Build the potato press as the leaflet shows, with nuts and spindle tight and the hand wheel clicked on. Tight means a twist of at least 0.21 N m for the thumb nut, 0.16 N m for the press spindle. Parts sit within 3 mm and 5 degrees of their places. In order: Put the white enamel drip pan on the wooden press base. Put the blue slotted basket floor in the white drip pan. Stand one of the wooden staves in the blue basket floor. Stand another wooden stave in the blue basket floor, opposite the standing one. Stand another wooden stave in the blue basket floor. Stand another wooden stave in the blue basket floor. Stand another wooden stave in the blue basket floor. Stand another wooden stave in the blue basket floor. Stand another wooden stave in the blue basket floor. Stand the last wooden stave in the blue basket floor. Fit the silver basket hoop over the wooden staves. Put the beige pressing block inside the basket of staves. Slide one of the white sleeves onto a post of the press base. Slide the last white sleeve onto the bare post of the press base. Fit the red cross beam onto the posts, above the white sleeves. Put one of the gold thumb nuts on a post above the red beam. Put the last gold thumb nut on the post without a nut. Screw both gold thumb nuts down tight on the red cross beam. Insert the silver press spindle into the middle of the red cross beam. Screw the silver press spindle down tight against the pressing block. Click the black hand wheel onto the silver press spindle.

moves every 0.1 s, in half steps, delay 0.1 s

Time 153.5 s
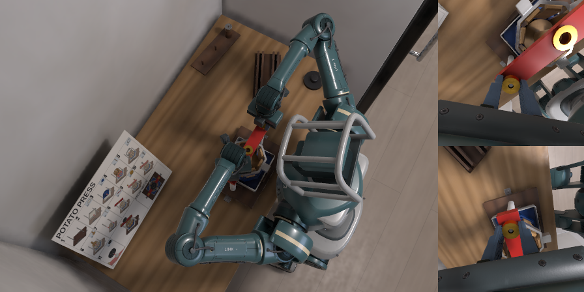C570 R527850395500600500576500435027e571795456 L502849350500600501600500496029e468789283

R500502498498614500500 L500504500500616500500
R500502498500614500500e515470487 L500504500500616500500e485530509
R500502498500614500500 L500504500500616500500
R501502496498614500500 L500504500500616500500
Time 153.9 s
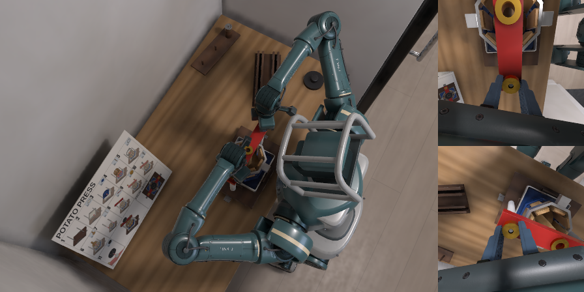C570 R527850396500600501499500400027e574789454 L502849350500600501561501421029e464796285

R501502496498614500500e514470483 L500504500500614500500e487530509
R501502496498614500500 L500504500500616500500
R501502496498614500500 L500502500500618500500
R501502494498614500500 L500502500500616500500e491528512
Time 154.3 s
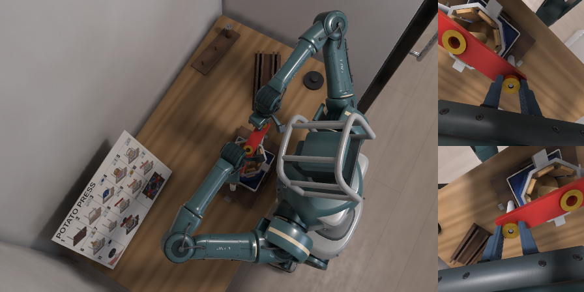C570 R527850396500600500423500437027e578782450 L502849350500600500479500402029e461803287

R501502494498614500500 L500502500500616500500
R501502494498614500500e515464471 L500502500500616500500
R501502494498610500500 L500502500500612500500
R499502494498596500500 L500502500500598500500e498506501
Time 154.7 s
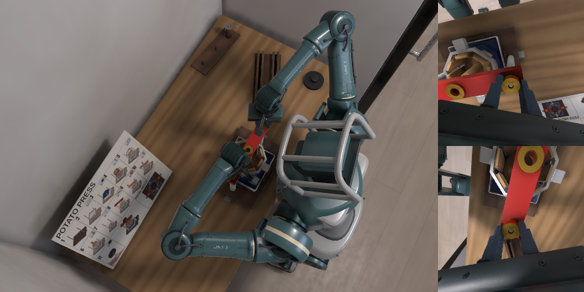C570 R527850396500600501402500518027e581775445 L502849350500600500412500453029e459809289

R499502494498580500500 L500502500500582500500e501492496
R500504492498570500500e516456452 L500502500500576500500
R500504492498546500500e515456446 L500502500500588500500
R500504492498518500500e507478473 L500502502502600499500
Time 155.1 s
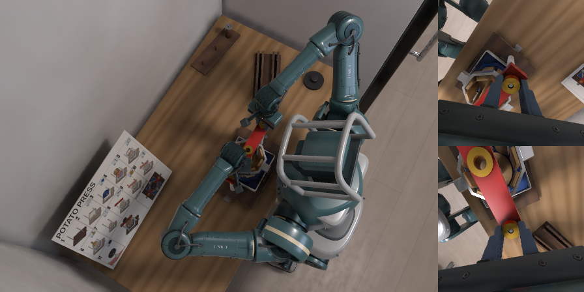C570 R527850396500600501428499569027e584768437 L502849350499600500401499514029e459811290

Re499494494 L500502502500574498500
L500502500500532500500
hold
hold
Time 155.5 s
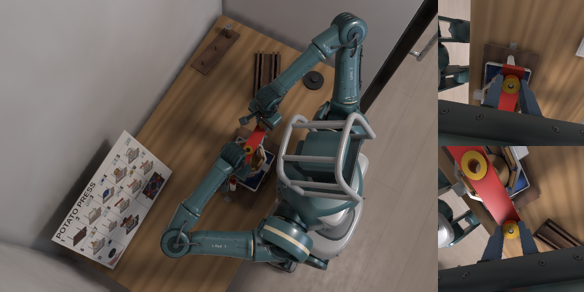C570 R527850396500600501431499572027e585765434 L502849350499600500416499554029e458814292

R500504492498498500511 L500502500500500500510
L500502500500500500509
hold
R500500500498500500500
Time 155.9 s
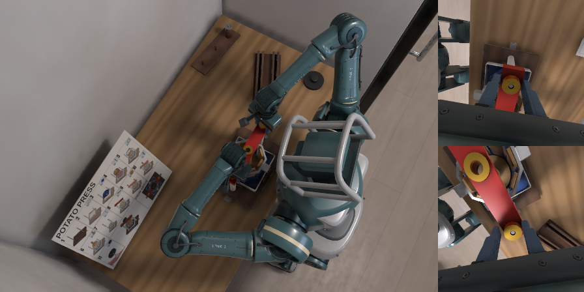C570 R527850395500600500430500572038e585765433 L502849350499600500416499554038e458814292

L500500502500482500500
L500500500500440500500
R500500500500482500500 L500498500500404500500e505472487
R500500500500440500500 L500498500500392500500
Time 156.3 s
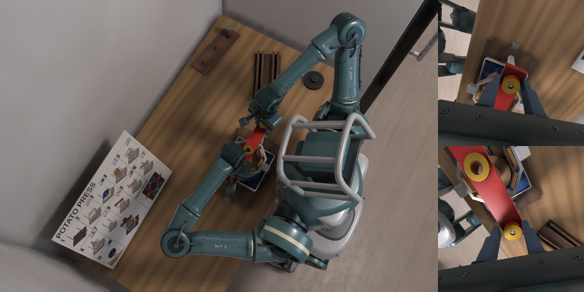C570 R527850395500600500429500571038e585765434 L502849350499600500404499526038e458813291

R500500502500404502500 L500500500500390500500
R500500502500390502500 L500500500500390500500e506472485
R500500500500390500500 L500500500500392500500
R500500500500390500500e485530529 L500500500500390500500e509470488
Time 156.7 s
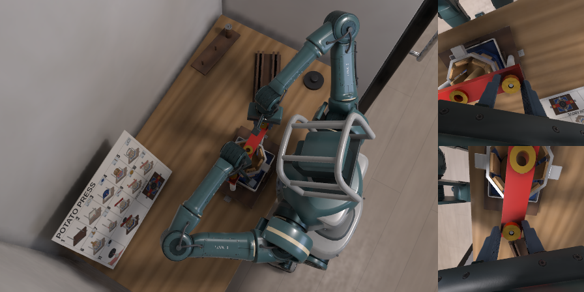C570 R527850395500600500400500508038e582771441 L502849350500600500416500446038e460807289

R500500502500392502500 L500500500500390500500
R502500500500390502500 L500498500502390500500
R500500500501390502500 L500500500502390500500e513470489
R500500500502390500500 L500500500500390500500
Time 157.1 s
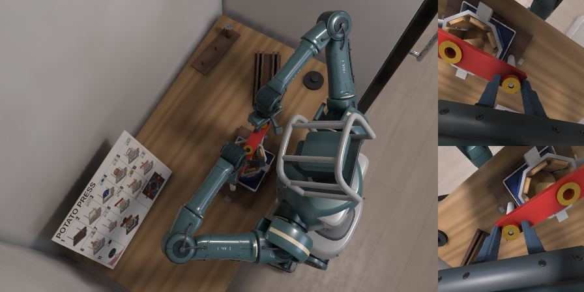C570 R527850395500600500428500431038e579779448 L502849350500600501484501401038e462801286

R500500500500392500500e487526518 L500500500500390498500
R500500502500392500500 L500500502500390498500
R500500500500390500500 L500500500500390500500e516468492
R500500500500390500500 L500500500500392500500
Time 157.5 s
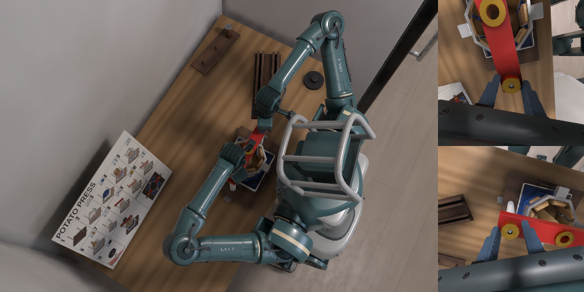C570 R527850395500600500502500400038e576785452 L502849350500600501563500422038e465795284

R500500500500390502500e491526512 L500498500500390500500e518466492
R500500502500390502500 L500500500500390500500
R500500502500390500500 L500500500500390500500
R500502500500390500500e487524509 L500500500500390500500e524466494
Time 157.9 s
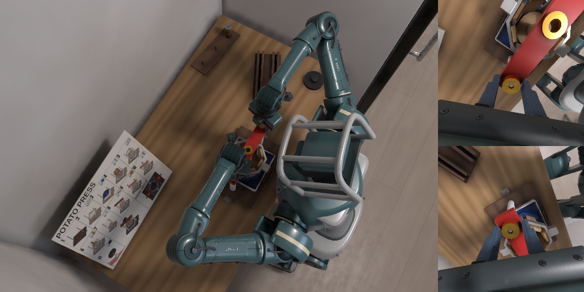C570 R527850395499600500576500435038e574791455 L502849350500600501600501494038e469787282

R500502500500390500500 L500498500500390500500
R502500500500388500500 L502498500500390500500
R500500500500390500500e490522506 L500500500500390500500e530464497
R498500500502390500500 L500500500500390498500
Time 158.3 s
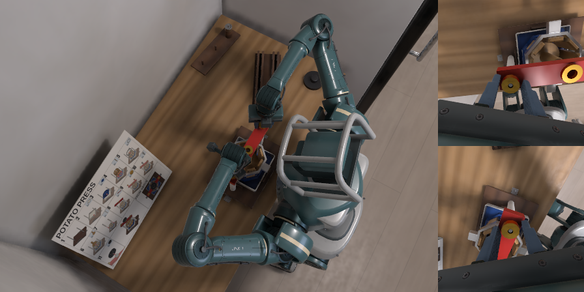C570 R527850395500600500599500513038e571798457 L502849350499600501571500570038e474780281

R500500500500390502500 L500498500500390500500
R500500500500390500500e490524506 L500500500500390500500e537462501
R500500502500390500500 L500500500500390500500
R500500500500390500500e489522503 L500498498500390500500
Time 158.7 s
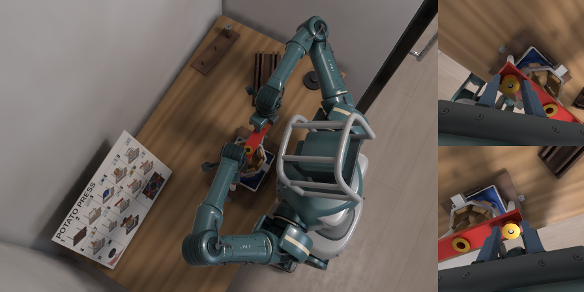C570 R527850395500600500557501582038e568803459 L502849350500600501495499600038e481772281

R500500500502390500500 L500500500500390500500e524478504
R500500500501390502500 L500500502500390500500
R500500500500390500500 L500500500500408498500
R500500500500390500500e486522499 L500498500500452500500
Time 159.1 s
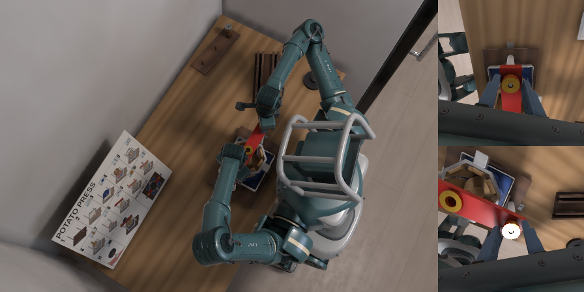C570 R527850395499600499477500597038e566808459 L502849350499600501424499565038e488766282

R500500500500406500483 L500500500500486500483
R500500500500450500500
hold
hold
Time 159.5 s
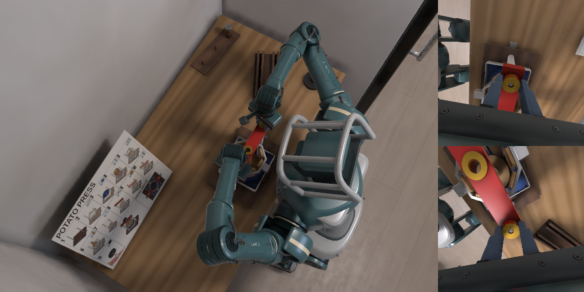C570 R527850395500600499430501572027e563812460 L502849350500600501416499554029e491764282

R500500500500518500500
R500500500500560500491
R500500500500596500500e515474499 L500500500500518500500
R500500500500608500500 L500500500500560500500
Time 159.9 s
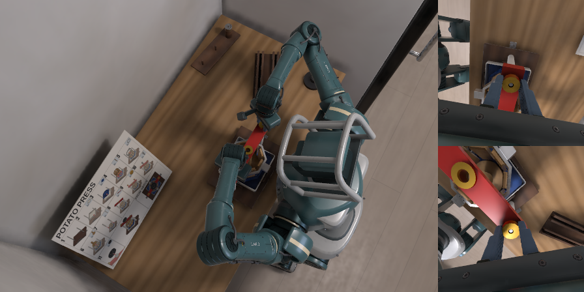C570 R527850395500600499455501589027e564811460 L502849350500600501417499555029e491764282

R500500500500610500500 L500500500500596500500
R500500500500610500500e511476497 L500500500500608500500
R500500500500610500500 L498500500500608500500
R500500500498610500500e514474495 L498500500500610500500
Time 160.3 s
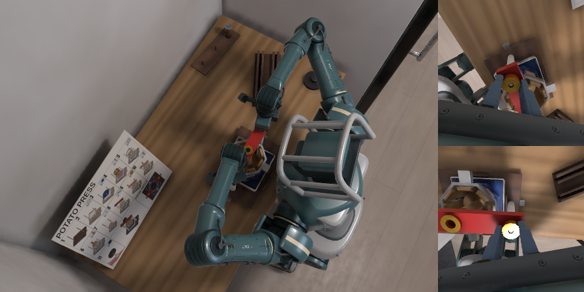C570 R527850395499600500536500593027e567805459 L502849350500600501473499596029e483771281

R500500500498610500500 L498500500502610500500
R500500500498610500500 L498502501501610502500
R500502498498610500500e512476493 L500502502500610502500e474532504
R500502498498612500500 L500502502500610500500
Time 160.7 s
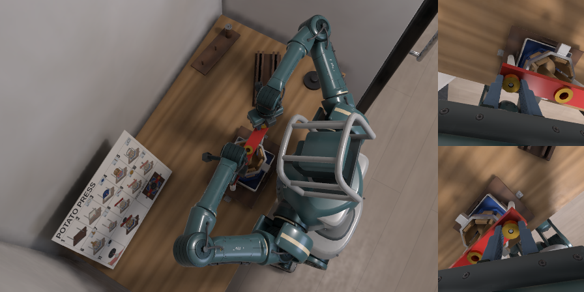C570 R527850395499600500593501536027e569800458 L502849350500600501553500585029e475779281

R500502498498610500500 L500502502502610500500
R500502498498610500500e512474493 L500502502502610500500e478530505
R500502498498610500500 L500502502500610500500
R500502498498610500500 L500502502500612500500
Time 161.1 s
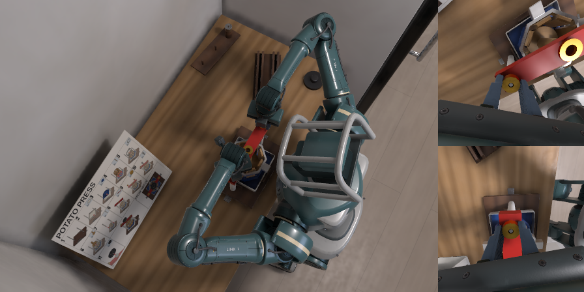C570 R527850396500600501589501454027e572794456 L502849350500600501598500518029e470786282

R500502498498610500500e515474489 L500502502500610500500e484530506
R500502498498610500500 L500502502502610500500
R500502498498610500500 L500502502500610500500
R501502496498610500500e514472487 L501502502500610500500e485528509
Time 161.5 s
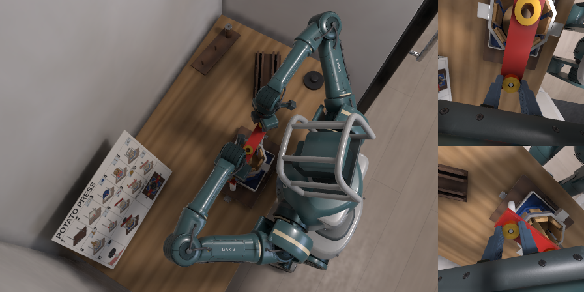C570 R527850396500600501526501403027e575788454 L502849350500600501579500438029e466793283

R501502496498610500500 L501502502502610500500
R501502496498610500500 L502502500500610500500
R501502496498610500500e515470481 L502502500500610500500e489528510
R501502496498610500500 L502502500500612500500
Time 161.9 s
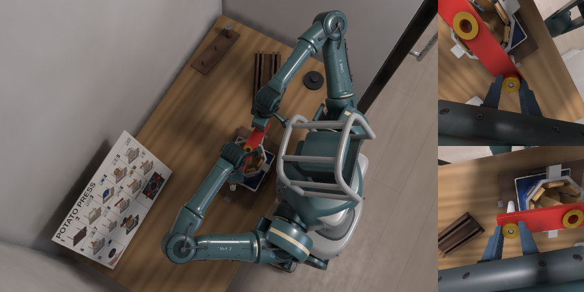C570 R527850396500600501445501416027e577782450 L501849350500600500507500400029e462800286

R501502496498610500500 L502502500500610500500
R501502494498610500500 L502502500500610498500e491526510
R501502494498610500500 L502502500500610500500
R501504494498610500500e514462466 L502502500500612500500
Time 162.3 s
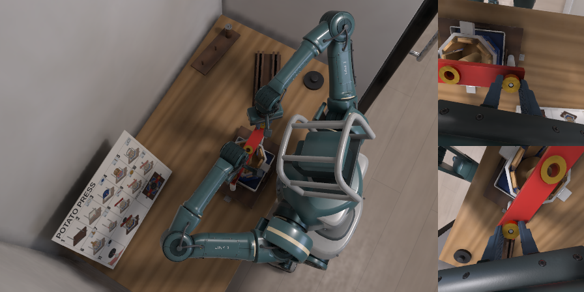C570 R527850396500600500401500485027e581776445 L502849350500600500431500428029e460806288

R499504494498608500500 L500502500500610498500
R499504494498610500500 L500502500500610500500e494524509
R499504494498594500500 L500502500500610500500
R499504494498550500500e507480473 L500502500500610500500
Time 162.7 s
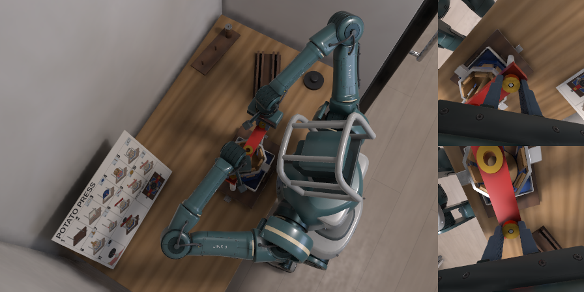C570 R527850396500600500422500562027e584767437 L502849350499600500400499504029e459812290

L500502500500592500500
L500502500500550500500
hold
hold
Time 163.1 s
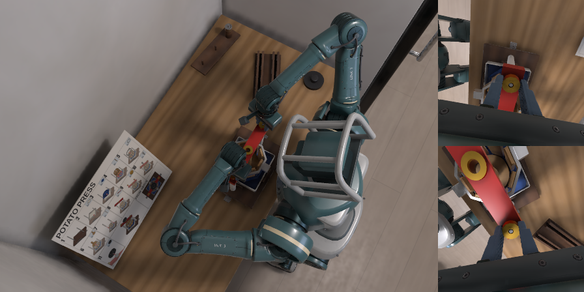C570 R527850396500600500431500572027e585765434 L502849350499600500416499554029e458816293

R499504494498498500511 L500502500500500500510
L500502500500500500509
hold
hold
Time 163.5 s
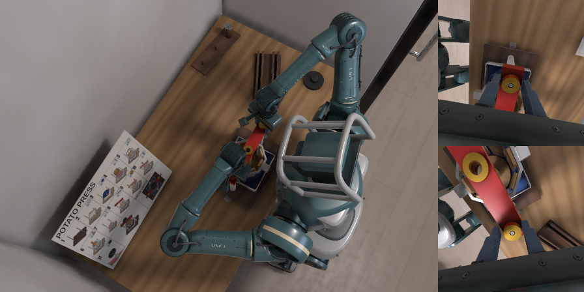C570 R527850395500600500431500572038e585765434 L501849350499600500416499554038e458817293

L500500500500496500500
L500500498500462500500
R500500500500496500500 L500500500500418500500e501478486
R500500500500462500500 L500500500500396500500
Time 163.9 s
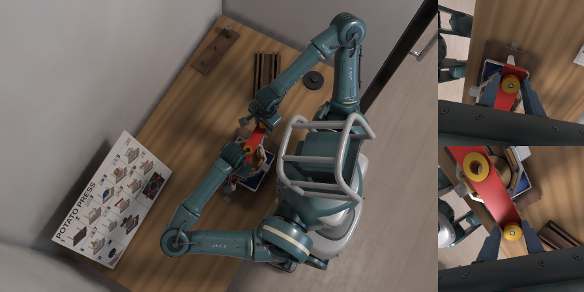C570 R527850395500600499430500572038e585765434 L502849350499600500407499536038e458816293

R500500500500418500500 L500500500500390500500
R500500502500396502500 L500500500500390500500e506470485
R500500502500392502500 L500500500500390500500
R502500500501390502500 L500500500500390500500
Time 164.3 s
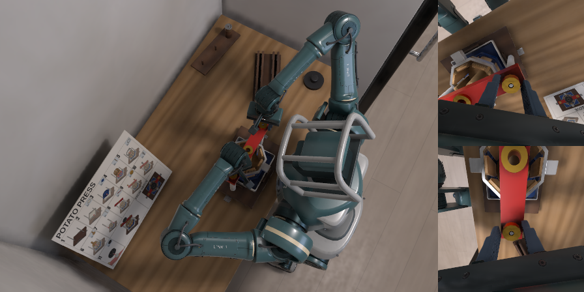C570 R527850395500600499402500518038e583770440 L502849350499600500411500455038e459810290

R500500500501390502500e487530528 L500500500500390498500e508472485
R500500500500390500500 L500500500500390498500
R500500500500390500500 L500500500500390500500
R500500502500390500500e487530521 L500500500500390500500e513470489
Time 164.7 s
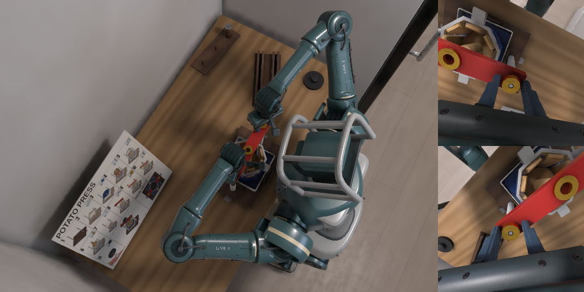C570 R527850395500600500421500439038e579777447 L502849350500600500474500404038e461804287

R500500502500390500500 L500498500500390500500
R500500500500390502500 L500498500500390500500
R500500500500390502500e490528516 L500500502500390500500e513472491
R500500500500392500500 L500500500500390500500
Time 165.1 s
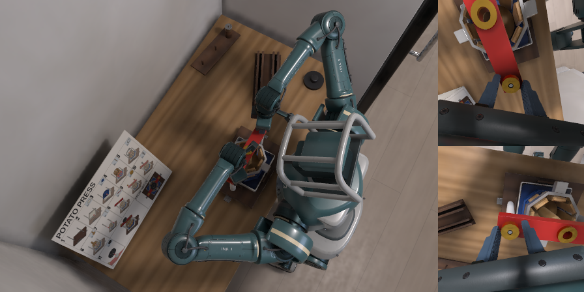C570 R527850395500600500492500400038e576785452 L502849350500600501554501416038e463798285

R500500500500390500500 L500500498500390500500
R500500500500390502500e489526512 L500500500500390500500e516468492
R500500502500390502500 L500500502500390500500
R500500500502390500500 L500500500500390500500e520466493
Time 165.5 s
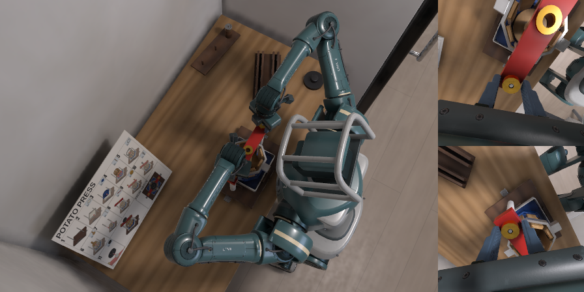C570 R527850395499600500568500427038e574791455 L502849350500600501599500484038e467791283

R500500500502390500500e488522507 L500500500500390500500
R500500500500390500500 L500500500500390500500
R500500500500390500500e490524508 L500500500500390500500
R500500502500390500500 L500498500500392500500
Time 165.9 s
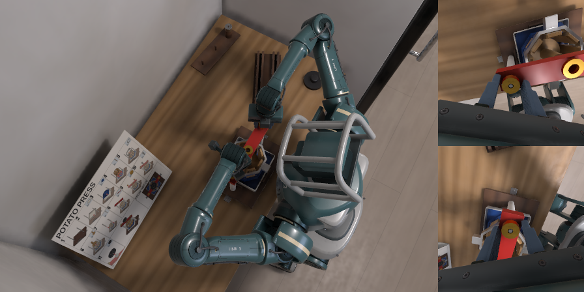C570 R527850395500600500600500502038e571796457 L502849350500600501578500563038e471784282

R500500500500390500500 L500498500500390500500e530462497
R500500500500390500500 L500500500500390500500
R500502500500390500500e489520503 L500500500500390500500
R500502500500390500500 L500500500500390500500
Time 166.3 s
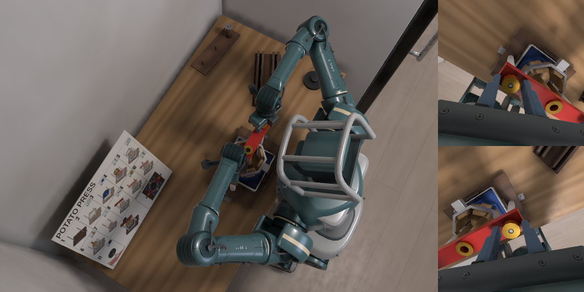C570 R527850395500600500565501576038e568802458 L502849350499600501506499600038e477776281

R500500500500390502500 L500500500500392500500e541462502
R500500502502390500500 L500500500500392500500
R500500500502390500500e487518501 L500498500500394500500
R500500500500390500500 L500498500500426498500
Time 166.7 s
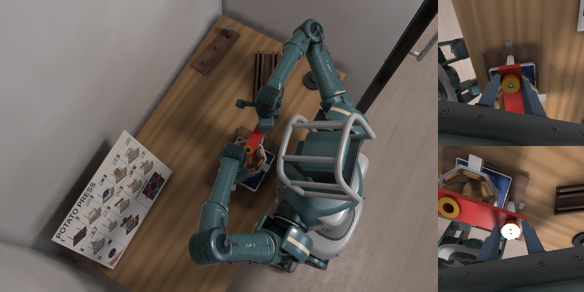C570 R527850395500600500487500599038e566808459 L502849350499600500430499571038e486768281

R500500500500394500483 L500500500500472498483
R500500500500428500500e492514500 L500500500500496500500
R500500500500470500500
hold
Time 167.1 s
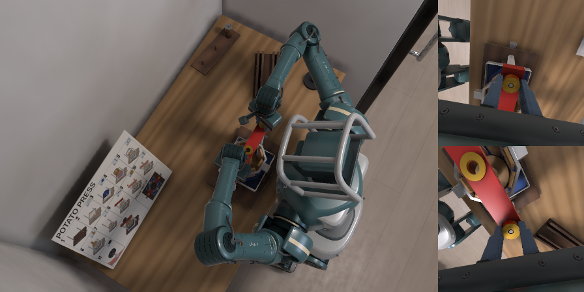C570 R527850395500600499431501572027e564812460 L502849350500600501416500554029e489765282

R500500500500504500500
R500500500500538500491
R500500500500582500500 L500500500500504500500
R500500500500606500500e515474499 L500500500500538500500
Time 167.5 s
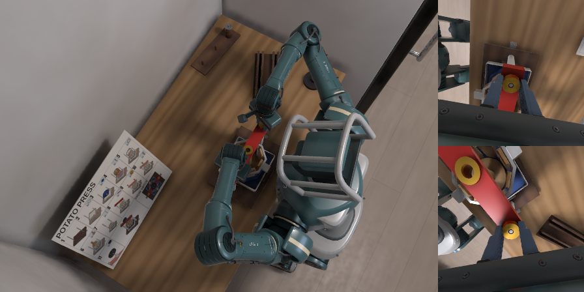C570 R527850395500600499446501584027e564811460 L502849350500600500416500554029e489765282

R500500500500610500500 L500500500500582502500
R500500500500610500500 L500500500500604500500
R500500500500610500500e513474497 L500500500500608500500
R500500500498610500500 L500502500502610500500
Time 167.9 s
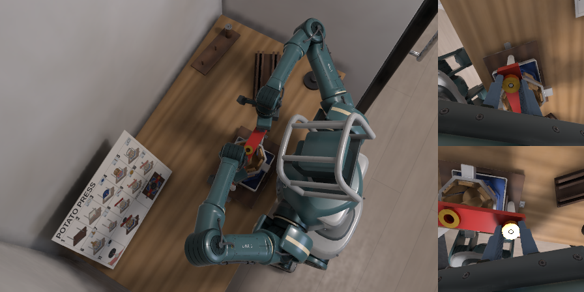C570 R527850395500600500526500597027e566806459 L502849350500600500462500593029e483770281

R500500500498610500500 L500502500502610500500e467534498
R500500498498610500500 L500502502500610500500
R500500498498610500500e512474493 L500502502500610500500
R500500498498610500500 L500502502502610500500
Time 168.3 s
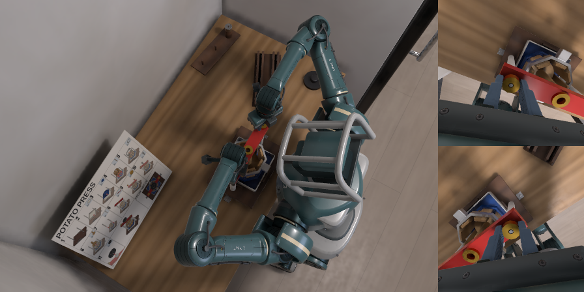C570 R527850395499600500589500546027e569801458 L502849350500600500544500590029e475778281

R500500498498612500500 L500502502502610500500
R500500498498610500500e513474491 L500502502500610500500e479530503
R500500498498610500500 L500502502500610500500
R500500498498610500500 L500502502500610500500
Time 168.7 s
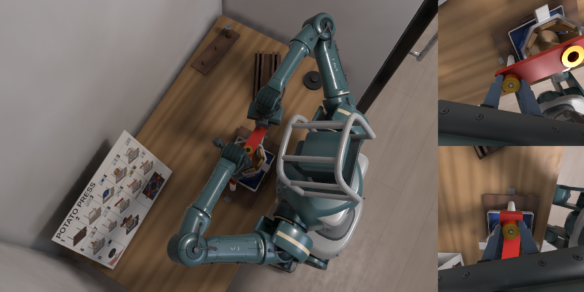C570 R527850396500600501593501464027e572795456 L502849350500600500596500528029e470786282

R500500498498610500500e513474489 L500502502500610500500e482530506
R500500498498610500500 L500502502500610500500
R500502498498610500500 L500502502500610500500
R501502496498610500500e512472486 L500502500500610500500e486530507
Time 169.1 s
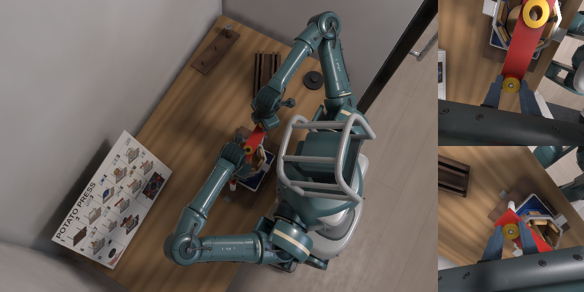C570 R527850396500600501536501407027e574789454 L502849350500600500585501447029e466793284

R501502496498610500500 L500502500500610500500
R501502496498610500500 L500502500500610500500
R501502496498610500500e513470481 L500502500500610500500e489528510
R501502496498610500500 L500502500500610500500
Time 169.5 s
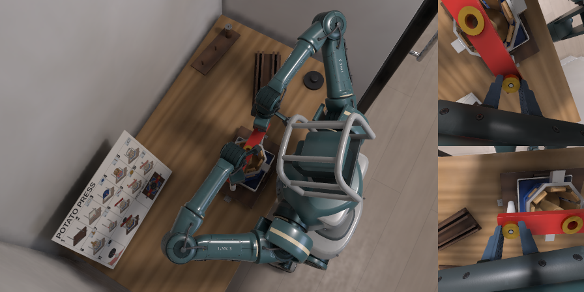C570 R527850396500600501454500411027e577783451 L502849350500600500518501402029e462800286

R501502496498610500500 L500502500500610500500e489528510
R501502496498610500500 L500502500500612500500
R501502494498608500500e513466472 L500502500500610500500e491526510
R501502494498610500500 L500502500500610500500
